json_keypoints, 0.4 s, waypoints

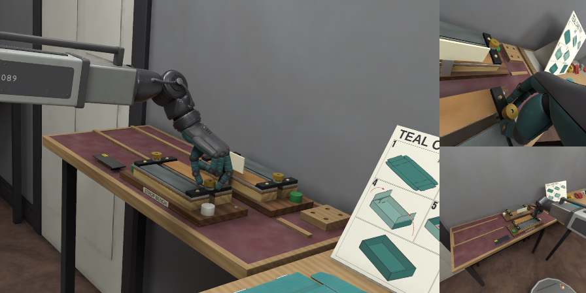R 697 70 76, -2 0 -100, 80 -60 -1, 31, tips 15 24 122, 24 70 123, 7 70 123, -8 31 78, -18 31 69. Base. Camera 200 -1090 527, 39 88 -28, 92 -38 9
{"arm": {"points": [698.8, 70.2, 195.7, 676.5, 85.6, 76.1, 717.4, 55.3, 75.4], "thumb": [15.1, 24.4, 122.1], "index": [23.9, 70.2, 123.0], "middle": [6.5, 70.3, 122.9], "ring": [-8.3, 31.2, 77.6], "little": [-18.0, 31.1, 69.2]}, "base": [0.0, 0.0, 0.000]}

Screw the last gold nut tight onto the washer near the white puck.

{"arm": {"points": [696.6, 69.7, 197.1, 671.1, 64.1, 77.3, 720.5, 74.9, 76.9], "thumb": [14.9, 24.3, 122.1], "index": [23.9, 69.6, 123.0], "middle": [6.5, 70.4, 122.9], "ring": [-8.3, 31.3, 77.6], "little": [-17.9, 31.9, 70.4]}, "base": [-0.1, -0.1, 0.000]}
